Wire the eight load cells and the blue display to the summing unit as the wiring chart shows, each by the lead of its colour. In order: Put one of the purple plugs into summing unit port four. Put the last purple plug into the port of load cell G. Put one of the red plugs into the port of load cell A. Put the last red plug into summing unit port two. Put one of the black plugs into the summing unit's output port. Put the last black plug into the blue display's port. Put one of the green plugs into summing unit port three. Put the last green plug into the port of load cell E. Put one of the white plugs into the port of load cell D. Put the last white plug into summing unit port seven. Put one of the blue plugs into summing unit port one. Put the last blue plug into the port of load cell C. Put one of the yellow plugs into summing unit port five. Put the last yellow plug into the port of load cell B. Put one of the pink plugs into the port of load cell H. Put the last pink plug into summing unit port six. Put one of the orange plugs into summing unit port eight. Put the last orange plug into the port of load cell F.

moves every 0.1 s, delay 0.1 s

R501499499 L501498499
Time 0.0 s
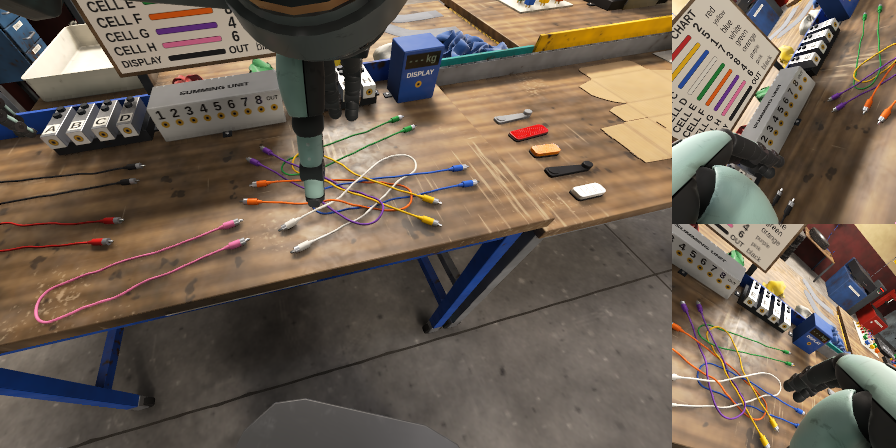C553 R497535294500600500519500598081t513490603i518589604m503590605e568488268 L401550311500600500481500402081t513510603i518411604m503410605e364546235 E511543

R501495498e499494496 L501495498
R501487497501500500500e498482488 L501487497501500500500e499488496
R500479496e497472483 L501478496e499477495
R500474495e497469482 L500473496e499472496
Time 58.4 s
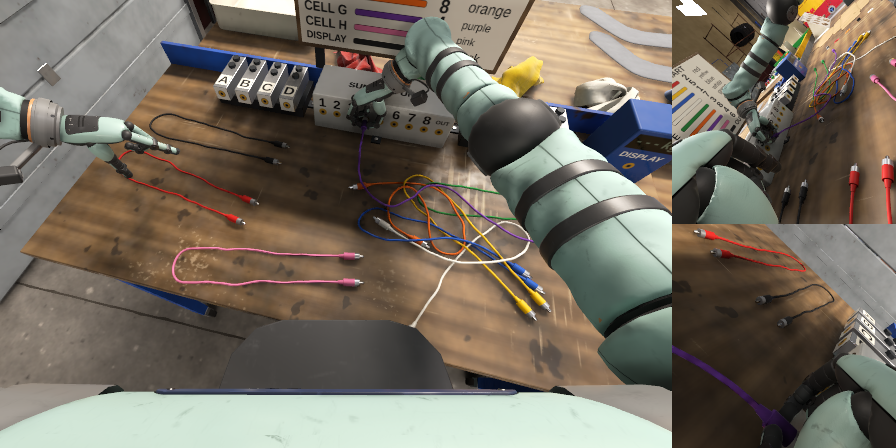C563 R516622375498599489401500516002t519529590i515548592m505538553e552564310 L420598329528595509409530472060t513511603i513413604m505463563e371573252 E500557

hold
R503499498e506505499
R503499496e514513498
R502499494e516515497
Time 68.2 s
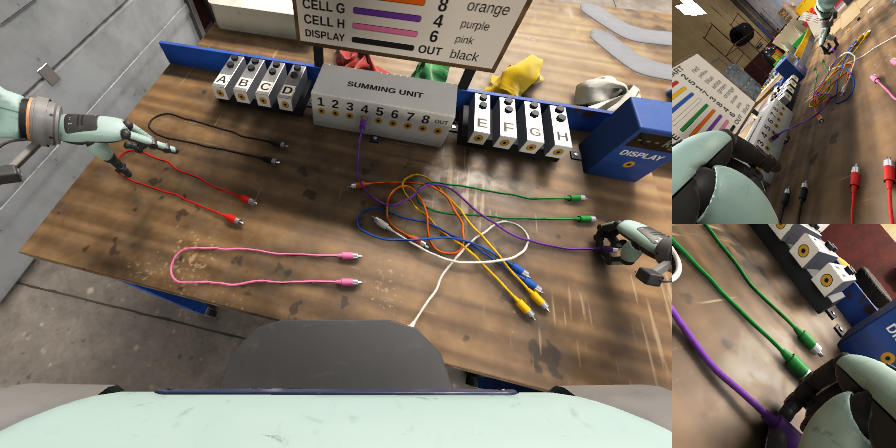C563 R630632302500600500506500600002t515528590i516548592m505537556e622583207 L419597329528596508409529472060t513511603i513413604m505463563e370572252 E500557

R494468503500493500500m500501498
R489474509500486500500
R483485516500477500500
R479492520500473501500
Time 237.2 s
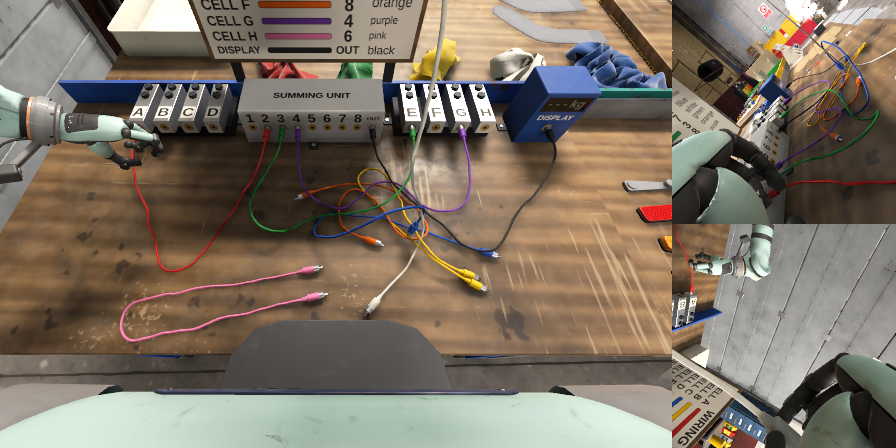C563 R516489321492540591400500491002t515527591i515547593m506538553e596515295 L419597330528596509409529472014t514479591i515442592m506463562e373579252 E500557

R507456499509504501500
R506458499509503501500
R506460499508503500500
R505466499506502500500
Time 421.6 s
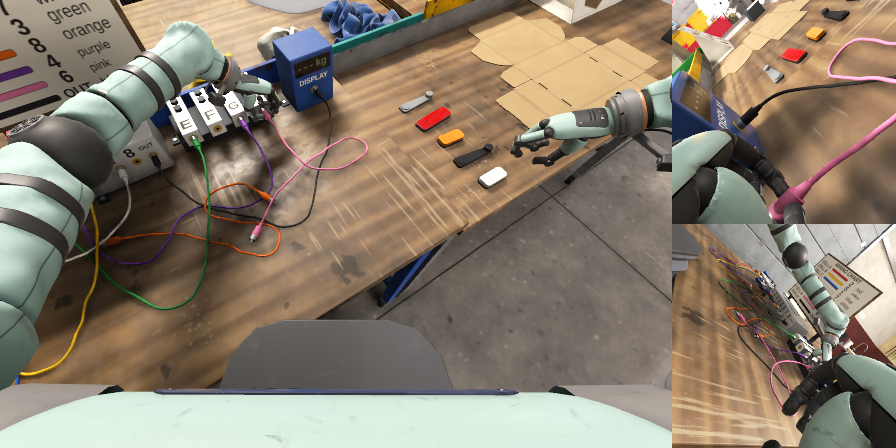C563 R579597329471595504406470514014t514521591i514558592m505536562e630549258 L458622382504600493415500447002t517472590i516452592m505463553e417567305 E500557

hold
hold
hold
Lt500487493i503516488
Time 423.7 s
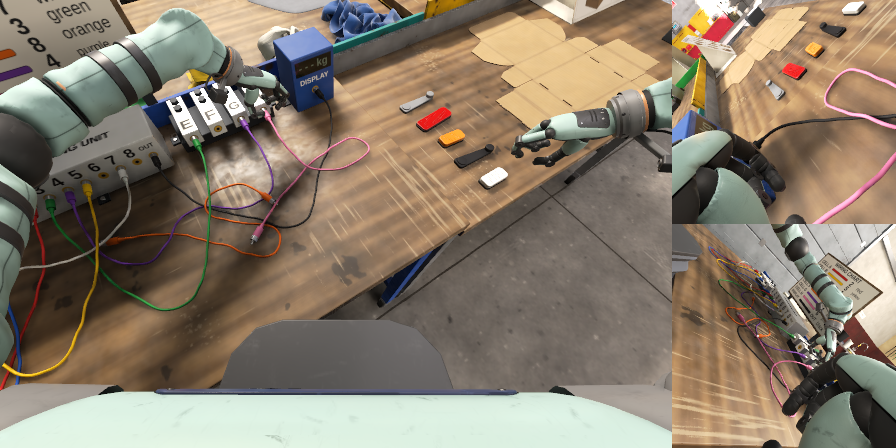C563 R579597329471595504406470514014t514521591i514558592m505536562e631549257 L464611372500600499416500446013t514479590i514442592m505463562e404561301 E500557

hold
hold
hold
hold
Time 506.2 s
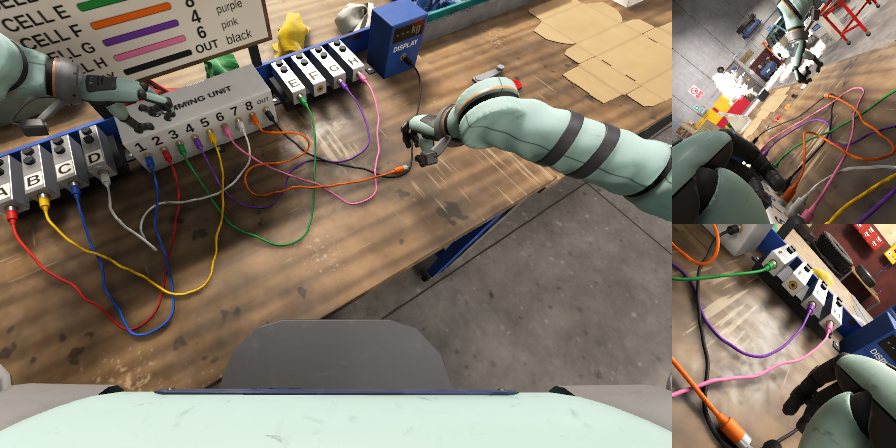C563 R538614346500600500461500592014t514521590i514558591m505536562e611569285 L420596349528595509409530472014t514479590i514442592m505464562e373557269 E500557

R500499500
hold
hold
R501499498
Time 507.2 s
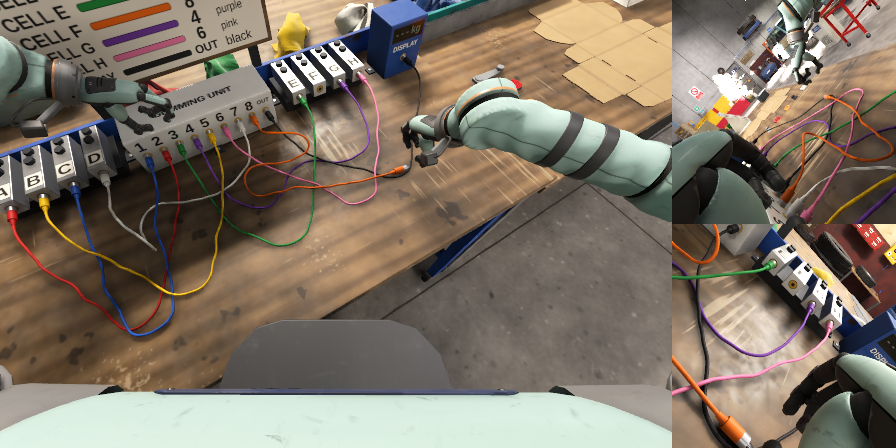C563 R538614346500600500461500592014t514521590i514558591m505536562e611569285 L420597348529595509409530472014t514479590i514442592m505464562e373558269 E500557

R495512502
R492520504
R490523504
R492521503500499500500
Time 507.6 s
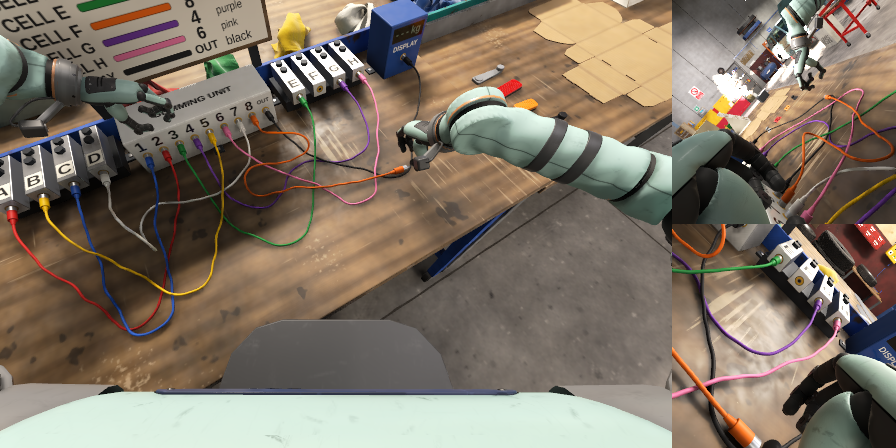C563 R536619348500600500461500592014t514521590i514558591m505536562e608573286 L420597348529595509409530472014t514479590i514442592m505464562e373558269 E500557

R496517501
R499514500
R500513499
R500509499
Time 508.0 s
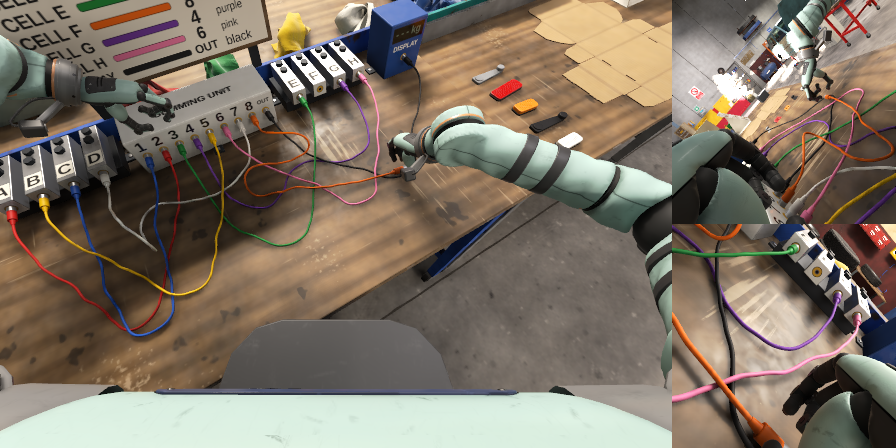C563 R534628349500600499460501592014t514521590i514558591m505536562e605578286 L420597348529595509409530472014t514479590i514442592m505464562e373558269 E500557

hold
R501500499
hold
Rt500505500i500495500
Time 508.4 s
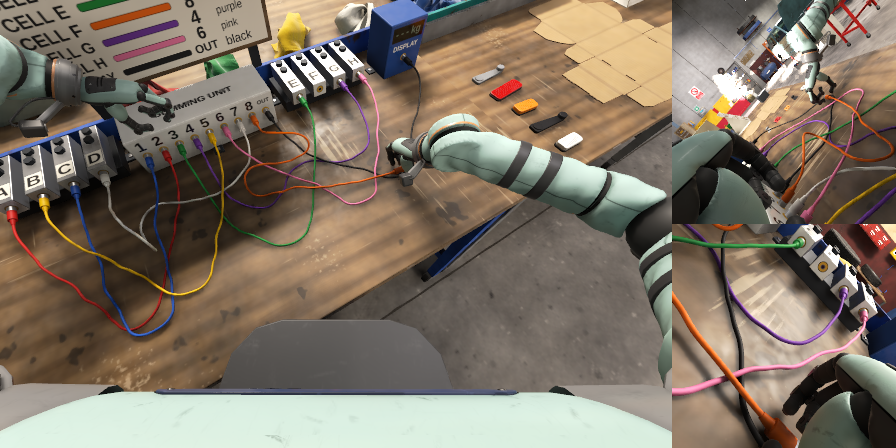C563 R533631349500600500460500592014t514521590i514558591m505536562e604580286 L420597348529595509409530472014t514479590i514442592m505464562e373558269 E500557

hold
hold
Ri501495500
Ri501495500
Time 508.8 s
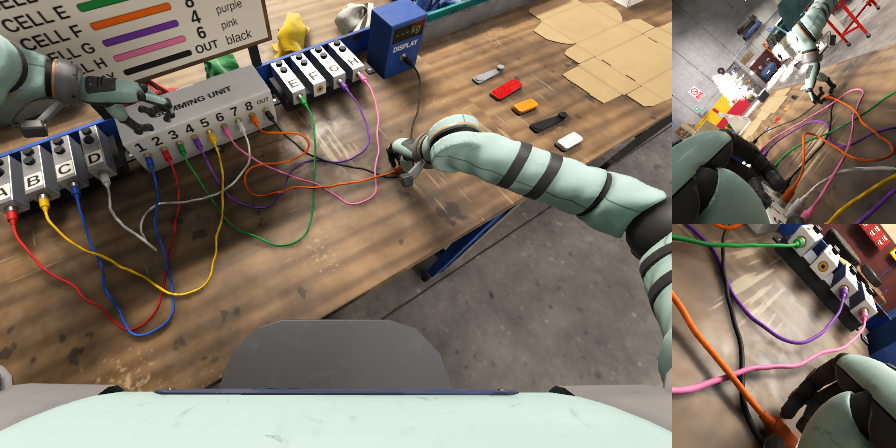C563 R533631349500600500460500592008t514525590i515554591m505536562e604580286 L420597348529595509409530472014t514479590i514442592m505464562e373558269 E500557

Rt500501500
Rt500502500i500495500
Rt500503500i500495500
Rt500501500i500497500
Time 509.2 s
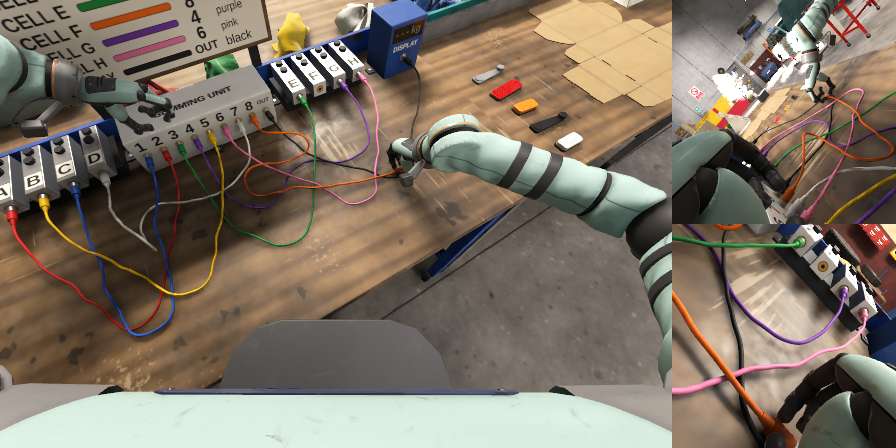C563 R534631349500600500460500592004t514526591i516549592m505536562e604580286 L420597348529595509409530472014t514479590i514442592m505464562e373558269 E500557

Rt501507496i501493495m500500499
Rt502515491i503487490m500500497
Rt503521486i504482485
Rt503521487i504482487m500500497
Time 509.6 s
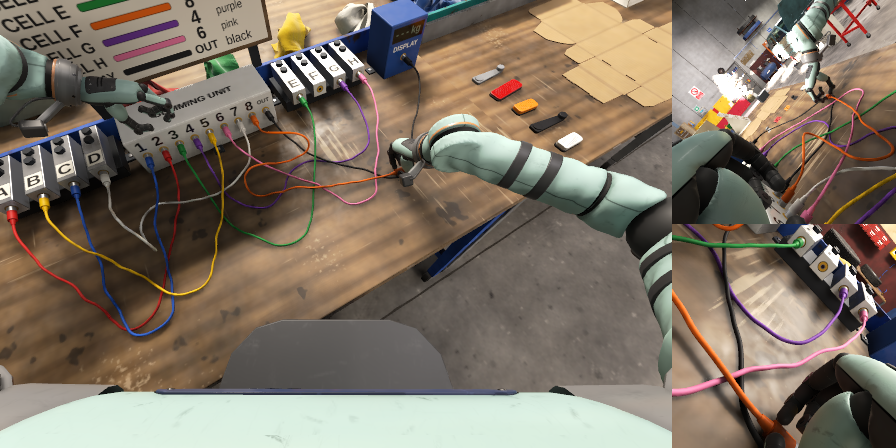C563 R534631349500600500460500592003t514526591i515548592m505536561e604580286 L420597348529595509409530472014t514479590i514442592m505464562e373558269 E500557

Rt503522486i504481487m500500497
hold
Rt503523484m500500497
Rt503516491i503487492
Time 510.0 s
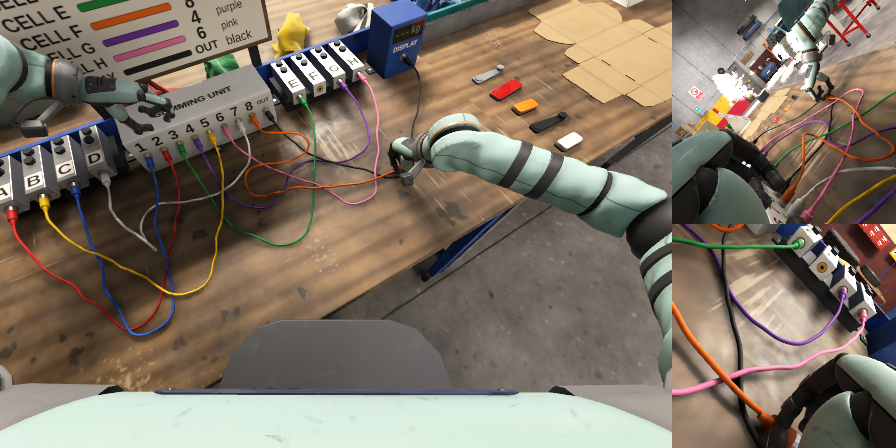C563 R534630349500600500460500592000t515533588i517540588m505536558e605580286 L420597348529595509409530472014t514479590i514442592m505464562e373558269 E500557

Rm500500497
Rt500501503i499502504m500500506
Rt500502502
Rt500503502
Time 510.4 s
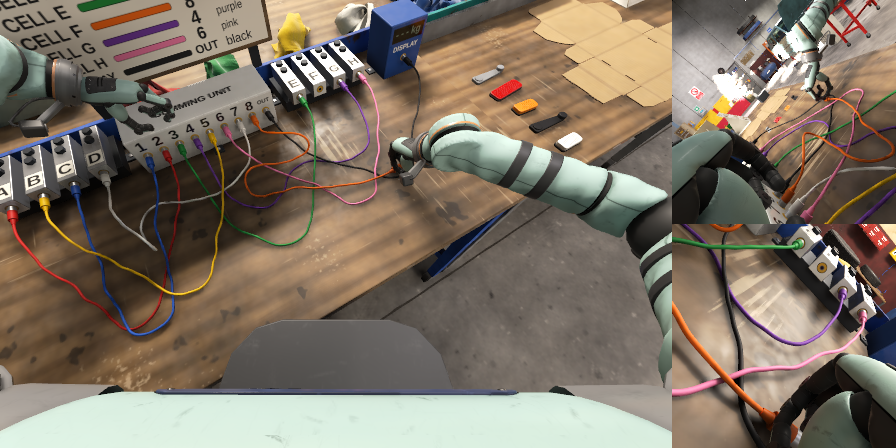C563 R533630349500600500460500592000t515534589i517540589m506536556e605580286 L420597348529595509409530472014t514479590i514442592m505464562e373558269 E500557

Rt501505498i500497500
Rt501502498i500499500m500500497
Rt501502498i500499500m500500497
Rm500500498
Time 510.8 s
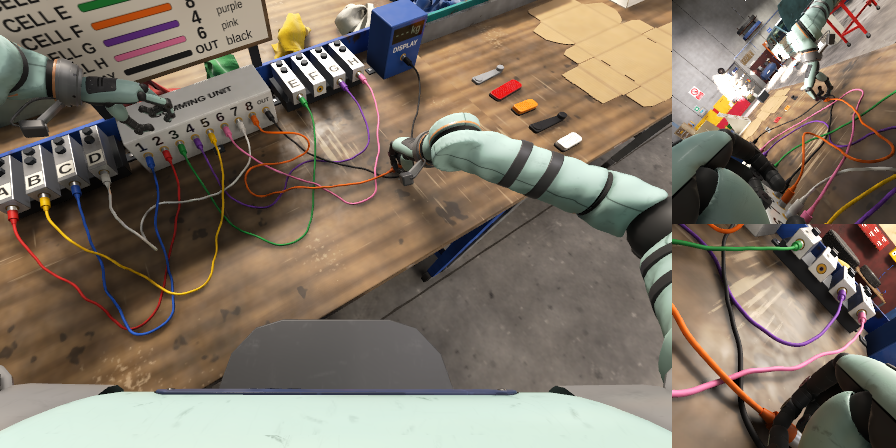C563 R533630349500600500460500592000t514532591i516540590m506536562e605580286 L420597349529595509409530472014t514479590i514442592m505464562e373558270 E500557

Rt500501499i499503501
R501501499t500495500i499510502m500500502
Rt500490500i498517502
Rt500489502i498518503
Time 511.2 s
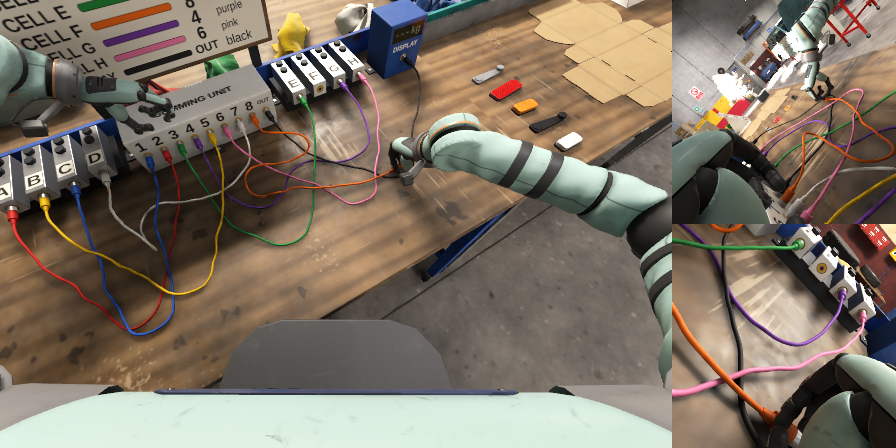C563 R533630349500600500460500592000t514531590i517541589m506536560e605580286 L420597349529595509409530472014t514479590i514442592m505464562e373558269 E500557

Rt500492501i497517503m500500502
Rt500497500i498512503
Rt500499499i498509502
Rt500500499i498506503
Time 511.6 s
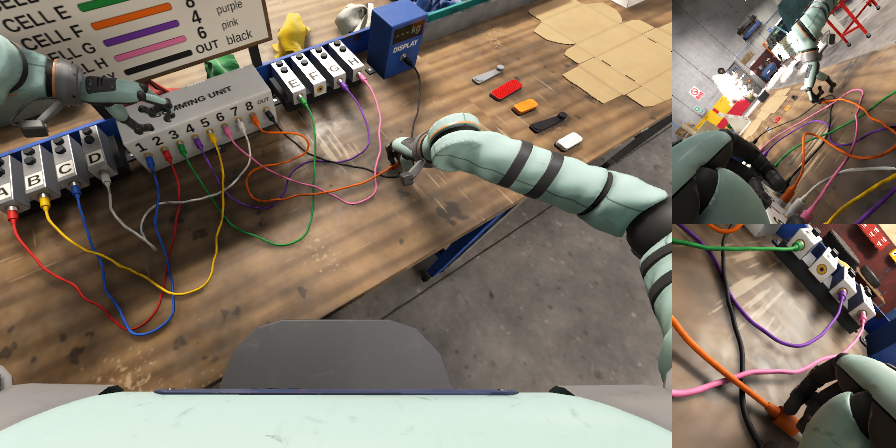C563 R533630349500600500460500591014t514521591i515558590m506536562e605580286 L420597349529595509409530472014t514479590i514442592m505464562e373558269 E500557

R502495500
R502485499
R501473499i500496500
R500466498i501494499
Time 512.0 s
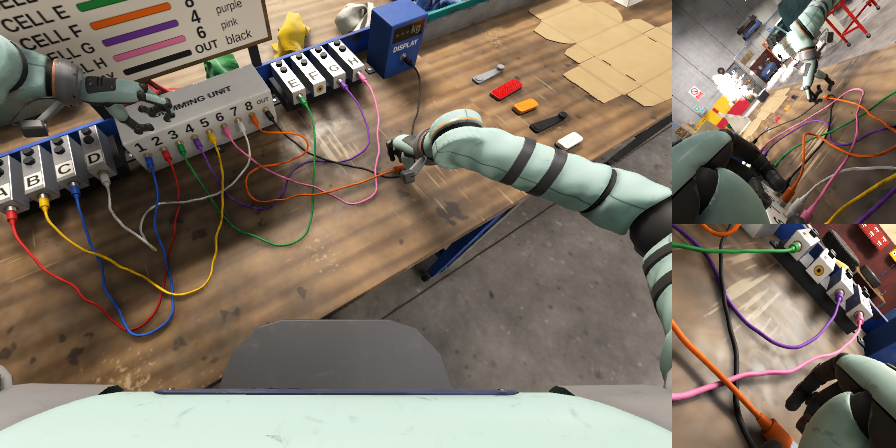C563 R534627349500600500460500592017t514521590i513564593m506536563e605578286 L420597348529595509409530472014t514479590i514442592m505464562e373558269 E500557

R500469499
R500476499
R501485499
hold
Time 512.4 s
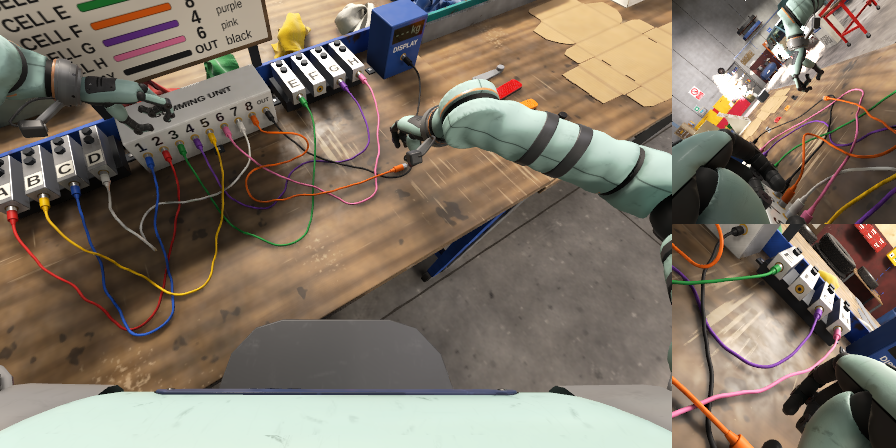C563 R533615349500600500460500592014t514521590i514558592m506536563e607572288 L420597348529595509409530472014t514479590i514442592m505464562e373558269 E500557

hold
R501509501
R501519503500499500500
R501525504
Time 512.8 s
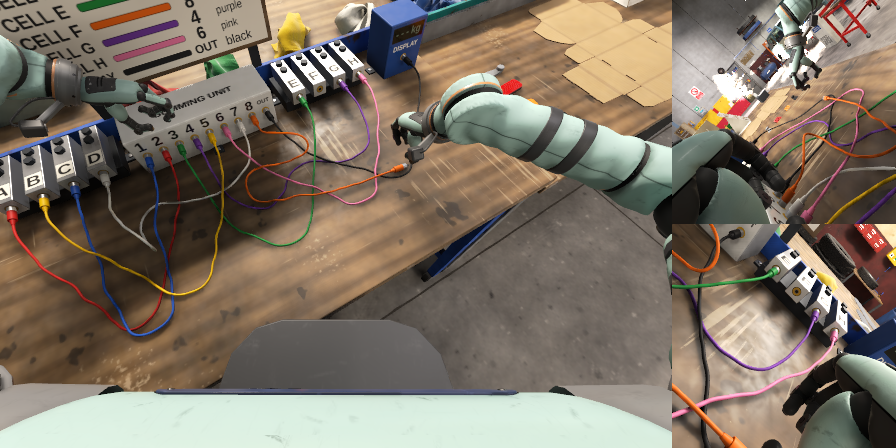C563 R533616349500600500460500592014t514521590i514558592m506536563e606572288 L420597348529595509409530472014t514479590i514442592m505464562e373558269 E500557

R500526504501498501500
R500522502
R501516500
R501513499
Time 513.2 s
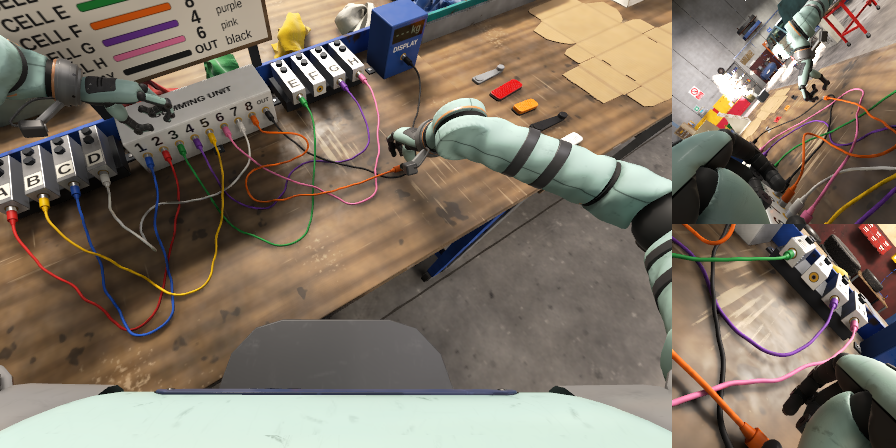C563 R533627351500600500458500591014t514521590i514558592m506536563e604578287 L420597348529595509409530472014t514479590i514442592m505464562e373558269 E500557

R501511499
R500506499
hold
R501499499
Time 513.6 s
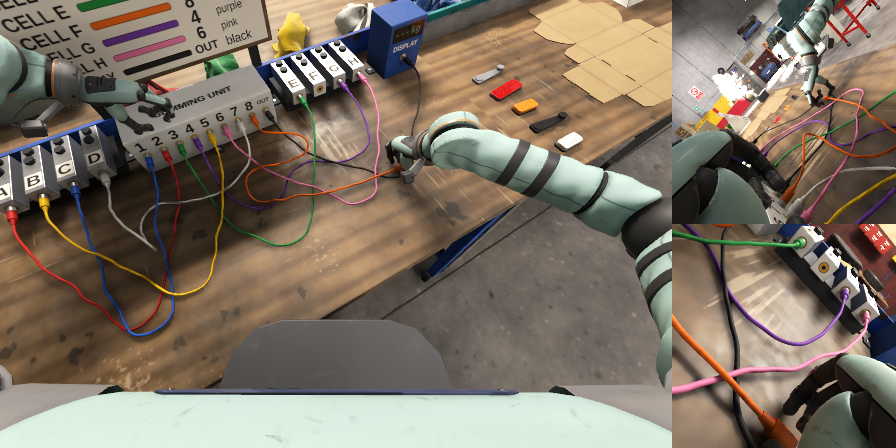C563 R533632351499600500458500591014t514521590i514558592m506536563e604580286 L420597348529595509409530472014t514479590i514442592m505464562e373558269 E500557

Ri500497500
Rt500503500i500495500
hold
Rt501504500i501495500
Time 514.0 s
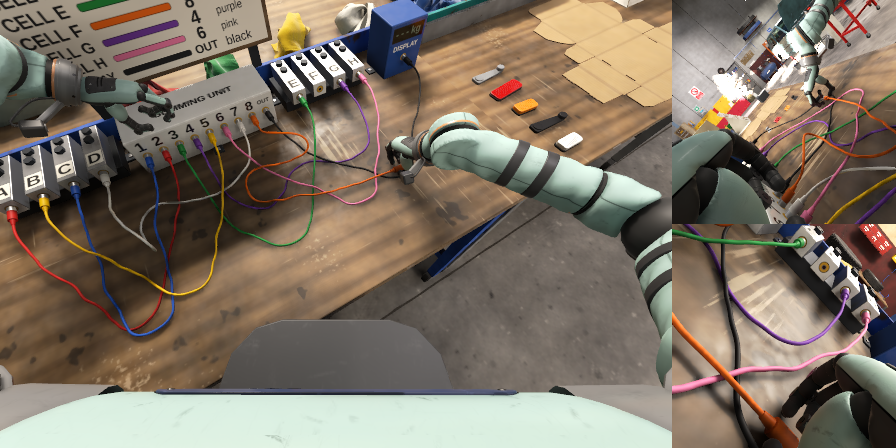C563 R533632351499600500458500591011t514522590i514555592m506536563e604581286 L420597348529595509409530472014t514479590i514442592m505464562e373558269 E500557

Ri501495500
Rt500503500i500495500
Rt500503500i501495500
Rt500503500i501495500
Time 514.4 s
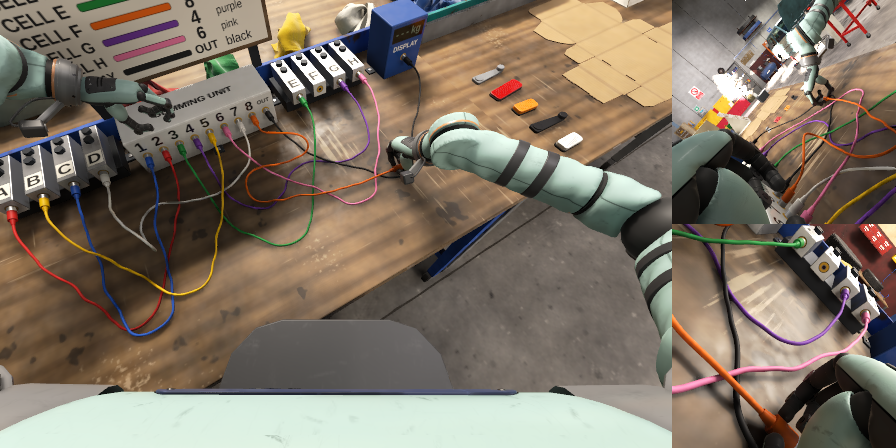C563 R533632351499600500458500591005t515525591i515550592m506536563e604581286 L420597348529595509409530472014t514479590i514442592m505464562e373558269 E500557

Rt500502498i501496497m500500499
Rt501510494i502489492m500500498
Rt502518489i503484487m500500497
Rt502519489i503483487
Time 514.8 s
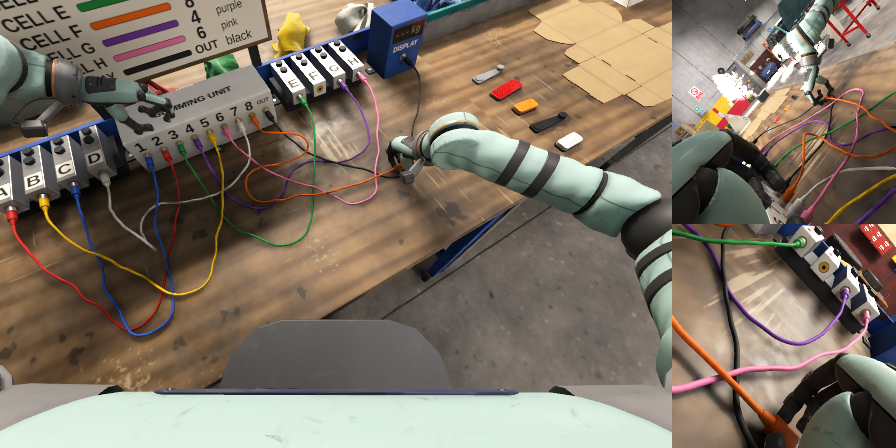C563 R533632351499600500458500591003t515526590i516547591m506536561e604581286 L420597348529595509409530472014t514479590i514442592m505464562e373558269 E500557

Rt502521489i503481487m500500497
Rm500500497
Rt503520488
Ri504481485m500500497
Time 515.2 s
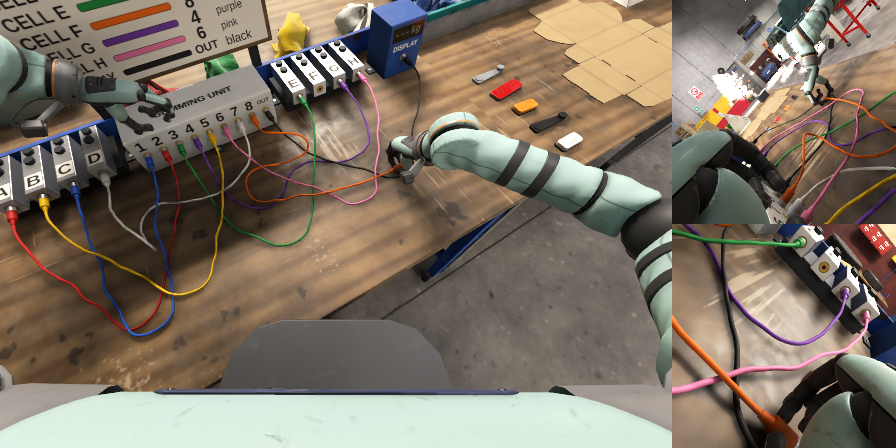C563 R533632351499600500458500591002t514527590i516548592m506536558e604581286 L420597348529595509409530472014t514479590i514442592m505464562e373558269 E500557

hold
R501497499
R501489499m500500498
R500479499
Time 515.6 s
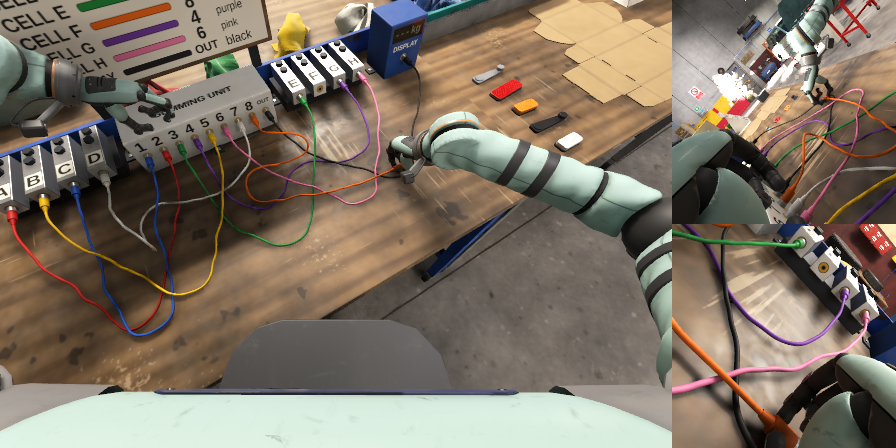C563 R534631351500600500458500591002t515527591i516548592m506536555e604580286 L420597348529595509409530472014t514479590i514442592m505464562e373558269 E500557

R500467499
R501459499t503520487m500501499
R501463499
R500471499
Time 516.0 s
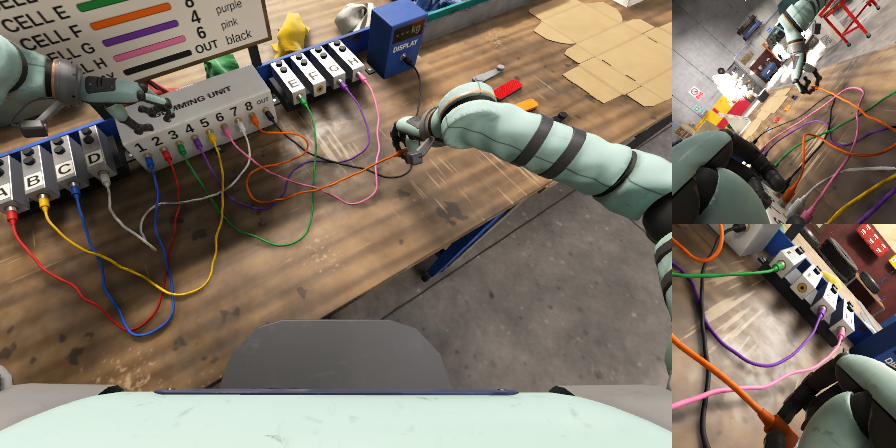C563 R533617351499600501458499591003t515527591i515548592m506537554e606574288 L420597348529595509409530472014t514479590i514442592m505464562e373558269 E500557

R501483499
hold
hold
hold
B501499503
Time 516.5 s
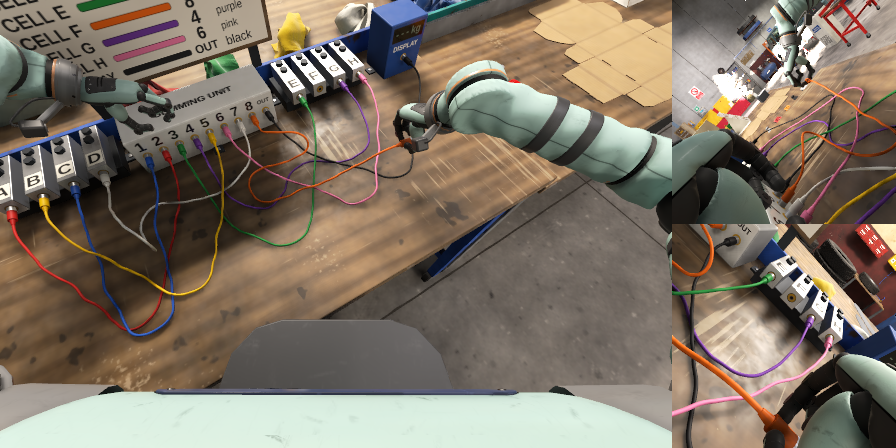C563 R534611351500600500458500591003t516527591i515548592m506537553e607570289 L420597348529595509409530472014t514479590i514442592m505464562e373558269 E500557

B504494513
B508488527
B512482541
R503500501 B515477552
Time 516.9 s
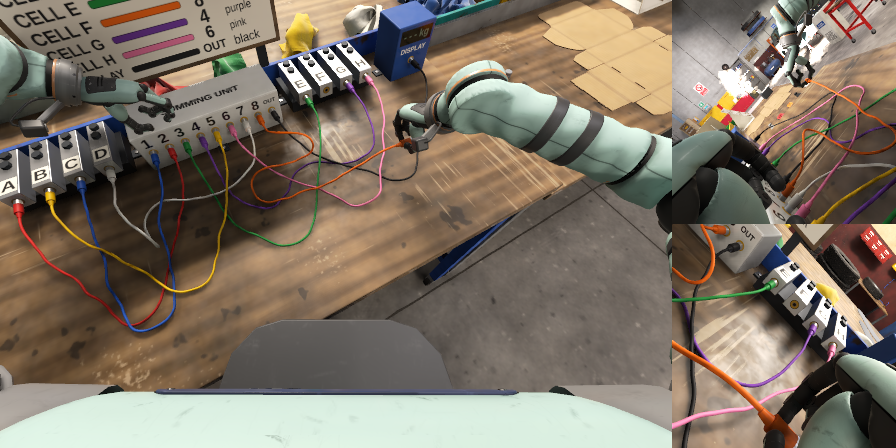C563 R534611351500600500458499591003t516527591i515548592m506537553e608570290 L420597349529595509409530472014t514479590i514442592m505464562e374558270 E500557

B518473562
B520471569
B522469572
B522469572
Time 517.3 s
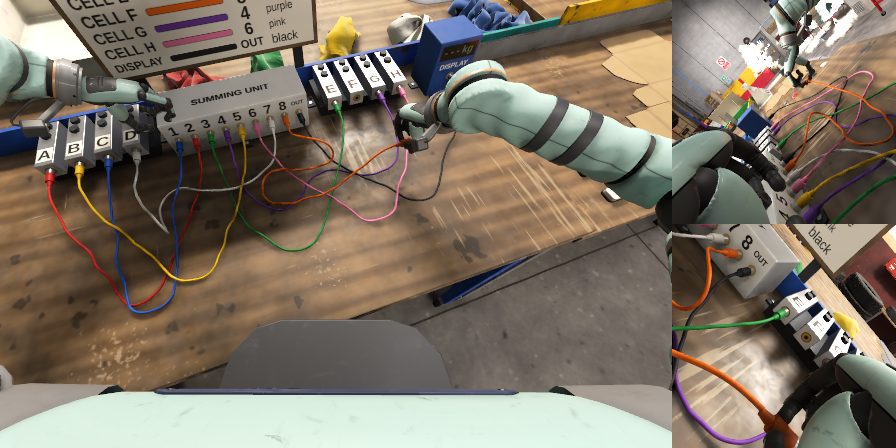C563 R533611351499600500458500591003t516527591i515548592m506537553e606570290 L420597349529595509409530472014t514479590i514442592m505464562e373558269 E500557

B521471569
B519473563
B516477554
B512482543
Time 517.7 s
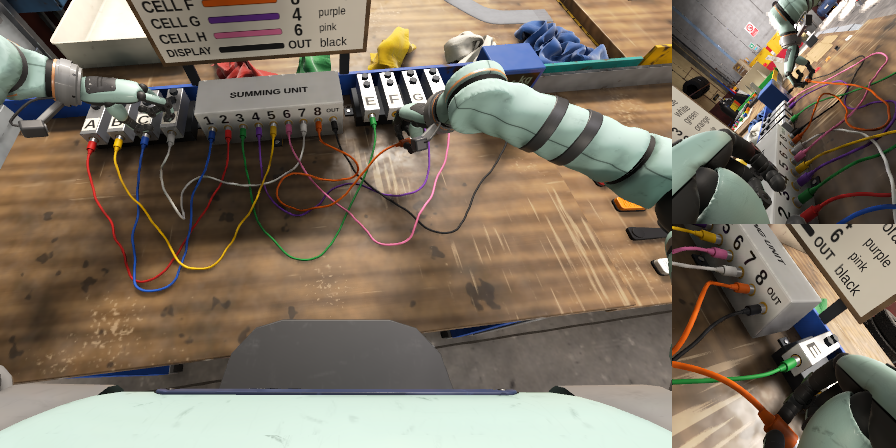C563 R533612351499600500458500591003t516527591i515548592m506537553e606570289 L420597348529595509409530472014t514479590i514442592m505464562e372558269 E500557

B508487530
B504493516
hold
hold
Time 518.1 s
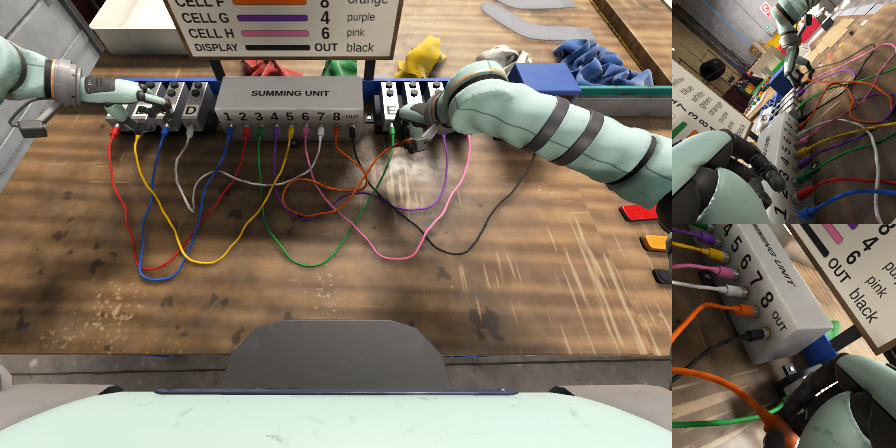C563 R533612351499600500458500591003t516527591i515548592m506537553e606570289 L419597348529595509409530472014t514479590i514442592m505464562e372557268 E500557

hold
hold
hold
hold
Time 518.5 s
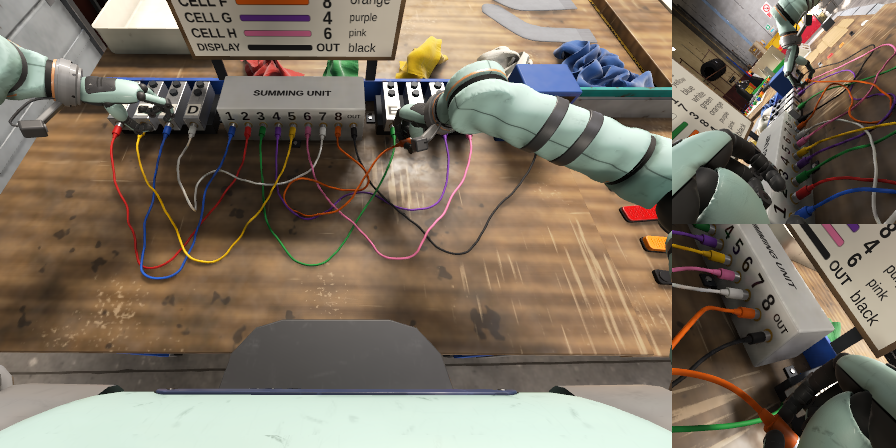C563 R534611351500600500458500591003t516527591i515548592m506537553e607570289 L420597348529595509409530472014t514479590i514442592m505464562e373558269 E500557

hold
hold
R503499497500493500500
R506499496500484500500
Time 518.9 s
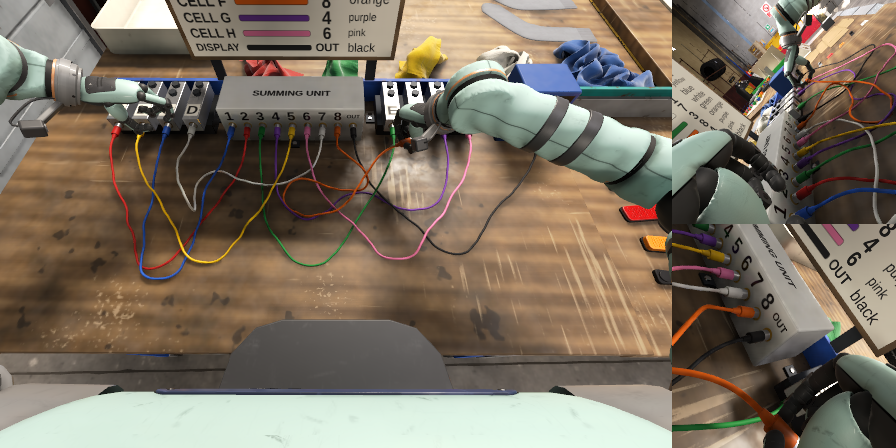C563 R533611351499600500458500591003t516527591i515548592m506537553e606570289 L420597348529595509409530472014t514479590i514442592m505464562e373558269 E500557

R509500495500477500500
R512501493500472500500
R513501493500469500500
R512500493500468501500
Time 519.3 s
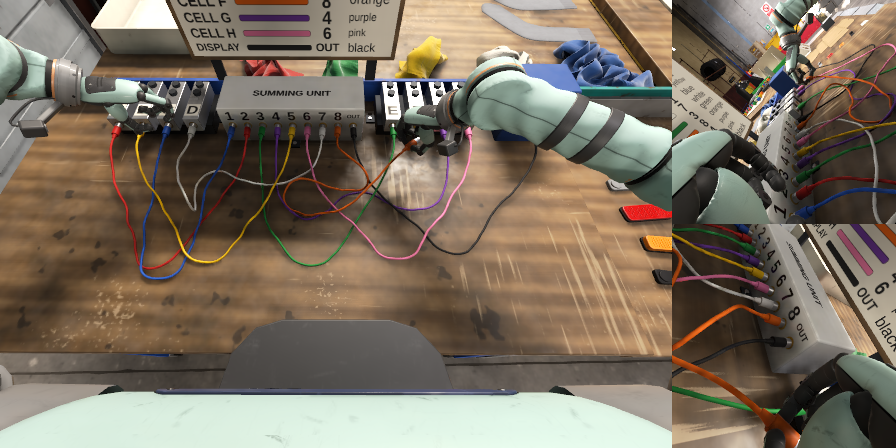C563 R537612349500600500431500572002t516528590i515547592m506537553e611568286 L420597348529595509409530472014t514479590i514442592m505464562e373558269 E500557

R511500493500469501500
R511501493500469500500
R512501493500469499500t501519489m500501499
R511502495500470500500
